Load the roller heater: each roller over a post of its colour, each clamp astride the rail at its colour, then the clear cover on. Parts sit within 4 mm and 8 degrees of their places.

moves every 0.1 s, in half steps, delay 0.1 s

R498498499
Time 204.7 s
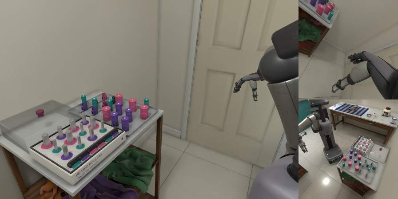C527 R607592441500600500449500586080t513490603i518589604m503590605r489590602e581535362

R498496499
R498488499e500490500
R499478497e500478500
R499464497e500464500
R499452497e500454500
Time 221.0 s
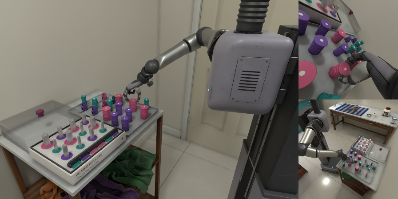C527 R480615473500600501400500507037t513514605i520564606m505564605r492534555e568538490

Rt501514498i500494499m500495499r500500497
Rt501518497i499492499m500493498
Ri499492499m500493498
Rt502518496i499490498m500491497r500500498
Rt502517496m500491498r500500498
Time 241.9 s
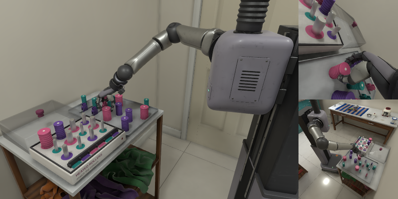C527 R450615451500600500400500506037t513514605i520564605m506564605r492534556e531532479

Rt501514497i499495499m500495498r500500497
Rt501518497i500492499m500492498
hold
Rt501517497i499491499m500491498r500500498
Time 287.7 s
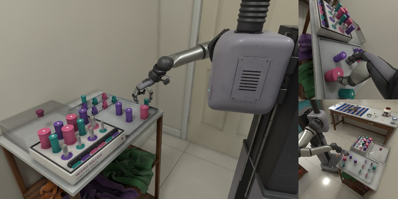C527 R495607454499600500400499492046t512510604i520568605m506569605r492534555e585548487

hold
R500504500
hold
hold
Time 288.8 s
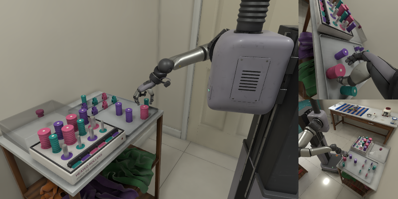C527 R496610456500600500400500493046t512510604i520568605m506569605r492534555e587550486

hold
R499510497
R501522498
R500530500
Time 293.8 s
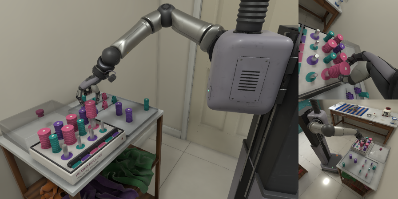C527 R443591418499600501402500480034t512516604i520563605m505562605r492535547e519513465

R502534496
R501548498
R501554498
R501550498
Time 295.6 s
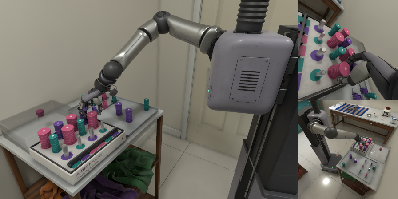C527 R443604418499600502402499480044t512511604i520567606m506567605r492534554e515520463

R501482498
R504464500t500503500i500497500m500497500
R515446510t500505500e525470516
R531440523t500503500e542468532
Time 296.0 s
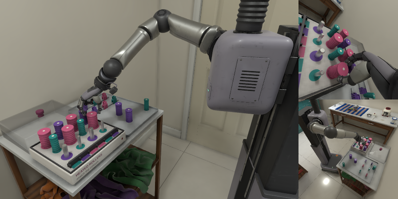C527 R443601418499600503402499480041t512512605i520566606m506566605r492534555e516519463

R558460549t500506499i500497499m500497499e565476553
R583486569498500499500t500499500i500500499m499500500e585494570
R601518583t500499500i500501500m500501500e598516580
R608538587496500498500m500501500e607532580
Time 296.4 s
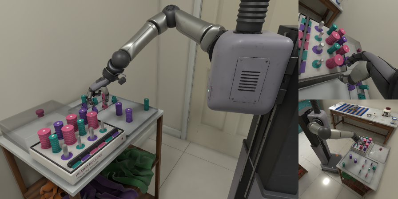C527 R452595427499600502402499480035t513516604i520564605m505564605r492534555e525515471

R609550588e614546575
R605556584e615552564
R593554572498500499500i500499500e607552550
R575550559e586542535
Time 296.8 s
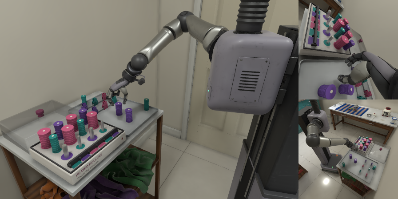C527 R469603441499600501402499480038t512514604i520565605m505564605r492534555e543521483

R550538538e559534520
R529526522
hold
hold
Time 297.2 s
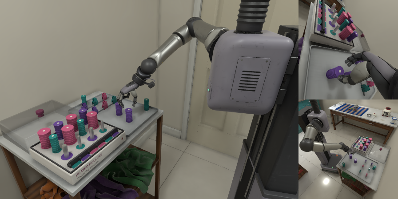C527 R477609448499600500402499480038t512514604i520564605m505564605r492534555e554527488

R501502498
R501500498
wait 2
R501512498499500497500
R501524498
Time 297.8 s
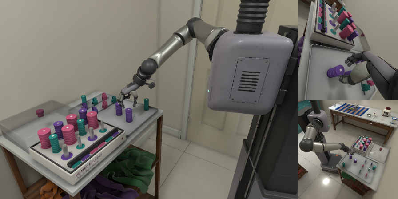C527 R478610448499600500402500480038t512514604i520564605m505564605r492534555e555528488

R501532498
R499530497t500504500i500496500m500496500
R499522497t500505500i500495500
R501514498i500495500m500496500
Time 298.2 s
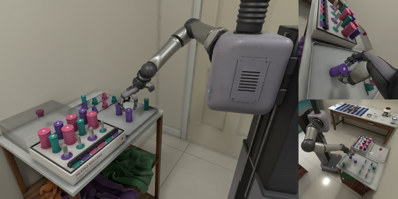C527 R478614448501600500402501480034t513516604i520563605m505563605r492534555e553528488

R501508498t500504500i500495500m500496500
Rt500499500i500499500m500496500
Rt501505499i499498499m500498499
Rt501513498i499495499m500497499r500500498
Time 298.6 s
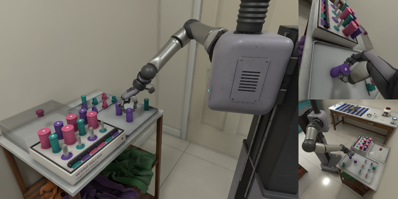C527 R478616448501600500402501480030t512517605i520559605m505559605r492534555e552529487

Rt502519495i499493498m500495498
Rm500494498r500500497
Rt501517496i499490498m500492498
Rt501515496r500500498
R501490498m500491498r500500498
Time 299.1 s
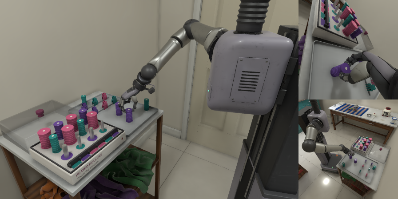C527 R478616448501600500402501480026t513521604i520560605m505560605r492534552e552529487

R501476498t501516496r500500498
R497448494
R492416485r500500498e521468500
R480398465e504456493
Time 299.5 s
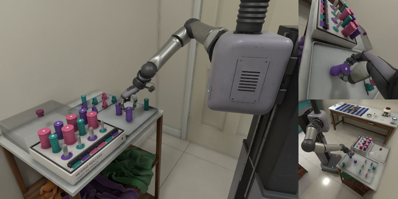C527 R478613448501600500402501480026t513520604i520558605m505559605r492534550e553528488

R465396438e469444481
R449410414i499492498r500501499e431438468
R436426395e406440454
R428442384
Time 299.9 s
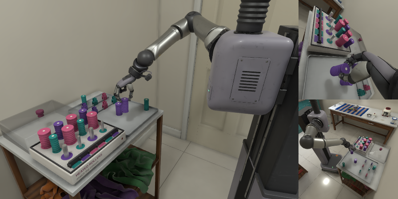C527 R473597441500600500402500480026t513520604i520558605m505559605r492534548e550520485

R427456379
R425464373r500501499
R426470372
R424474371499500502500
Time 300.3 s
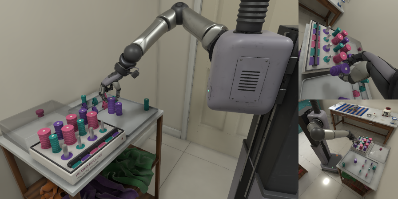C527 R462589422501600500402501480026t513520604i521558605m505559605r492535548e532511474

R424478371e408492401
R424482371e414504397
R424486371
R424492371
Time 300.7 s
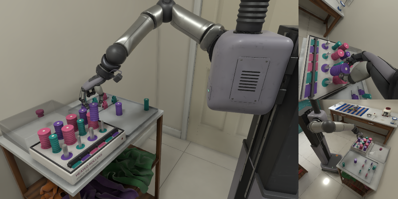C527 R449586402501600500402501480026t513520604i521558605m505559605r492536547e516509458

R426500372
R434512385
R446524405
R463530435
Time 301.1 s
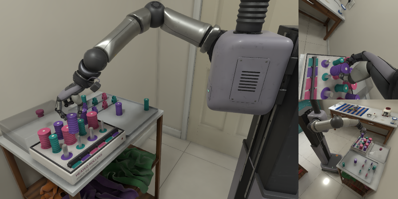C527 R437586382501600500402501480026t513520604i521558605m505559605r492536547e505512440

R479526464
R491518484
hold
hold
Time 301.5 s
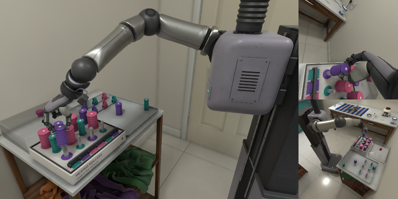C527 R432590374501600500402501480026t513520604i521558605m505559605r492536547e501518431

hold
hold
R502500496508500498500
R502500496514500494500
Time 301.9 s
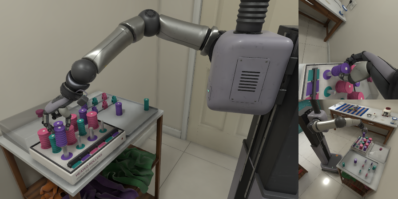C527 R432591374500600500402500480025t513520604i521558605m505558605r492536547e501518431

R502502496514500494500
R502506496
R501512498
R502520501
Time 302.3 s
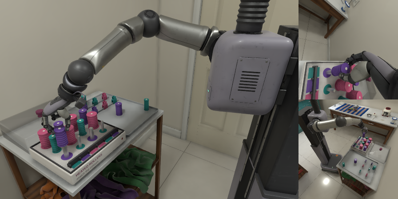C527 R432591373503600507402504481025t513520604i521558605m505558605r492536547e501518428

R500534500
R503550499
R501556498
R501552498
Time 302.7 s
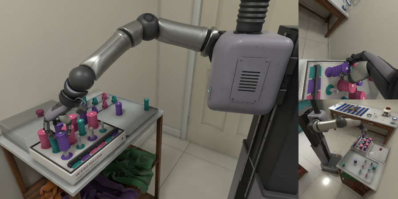C527 R432597374503600507402505481024t512521604i521558605m505558605r492536547e500521427

R503538499
R503524499t501511497i499494499m500494498r500501500
R503512499t500504499i499498499m500498499r500501500
Rt500499500i500501500m500501500r500499500
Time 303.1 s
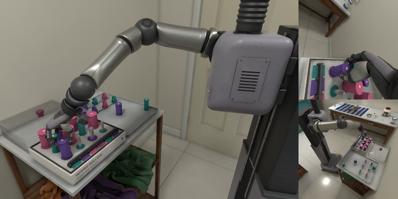C527 R432603373503600507402505481024t512521604i521558605m505558605r492536547e499525426

Rt500498500i500502500m500502500r500499500
R500500500t500497500i500503500m500503500
Rt500497500i500504500m500504500
hold
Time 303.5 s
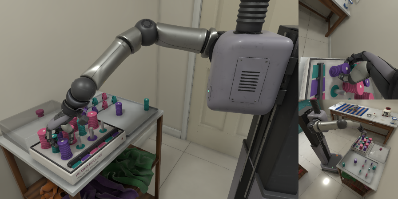C527 R432604374503600507402505481030t512518604i521560605m505561605r492535547e499525425

hold
hold
Rr500500501
Rt500499500r500499504
Rr500499506
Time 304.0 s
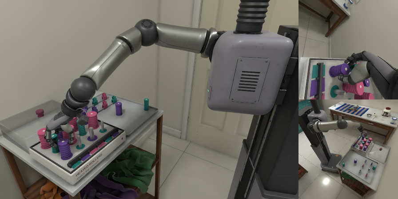C527 R432604374503600507402505481035t512516604i521563605m505564605r492535548e499525425

Ri499501500r500498505
R503498499r500499504
Rr500500503
R503490499
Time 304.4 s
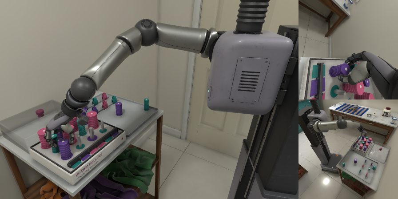C527 R432604374503600507402505481036t512515604i520564605m505564605r492533554e499525425

R503476499
R504456502t501502500m500499500
R507440508502502501500t501508499i500497500m500496499r500500499
R520438527499512502500t501502500i500499500m500499500r499500500
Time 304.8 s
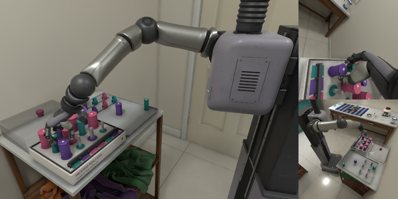C527 R432600374503600507402505481035t512516604i520564605m505563605r492534555e499524426

R540452556499524502500t501508499i500496500m500496499r500500499
R558470586499534502500t500498500i500499500m500500501r500500501
R570484606499542502500e535448578
R576494616499546502500t499496501e540458583
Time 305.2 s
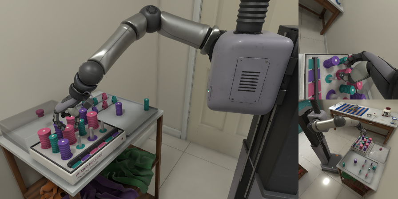C527 R438593383503600506400503493027t513521604i520561605m505560605r492534555e502515433

R580500618499548502500
R582506619499550502500
R582508619499550502500
R582510619499550502500
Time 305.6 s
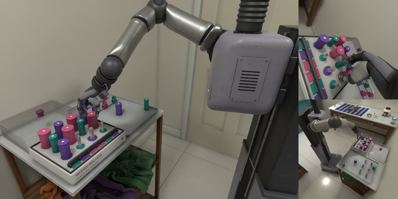C527 R450593402503600504402502520031t512518605i520561605m505561606r492534556e509508446

R582510619499550502500
R581510620499550502500e557498576
R581512620501550503500e561504576
R582514619501548503500e566508576
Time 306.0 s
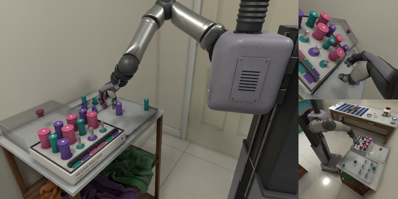C527 R463595422503600503411501546031t512518605i520561605m505561606r492534556e518506458

R582514619499548502500e572512573
R580516618499548502500e576514570
R580518618499550502500e581520569
R580520618499550502500e586526564
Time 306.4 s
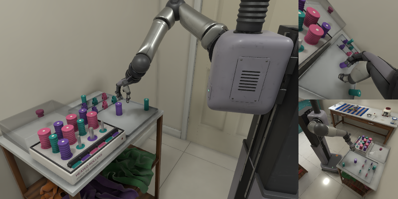C527 R476597442502600501427500568031t512518605i520561605m505561606r492534556e529508471

R582522619500550500500e594532562
R581526616500548500500e599538557
R579532615501548503500e600546551
R572538602501544503500e591550542
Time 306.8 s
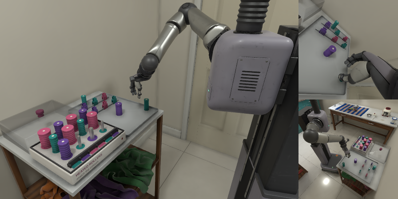C527 R488601461501600500448500585031t512518605i520561605m505561606r492534556e544512481

R559542584501536503500
R541538558500526500500
R525530534
R512520516
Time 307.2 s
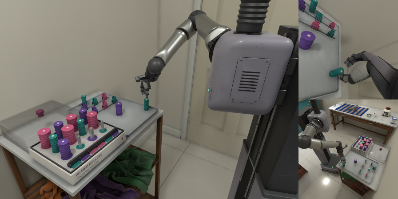C527 R497608474500600500466500594031t512518605i520561605m505561606r492534556e557520487

hold
R502504501500502500500
hold
hold
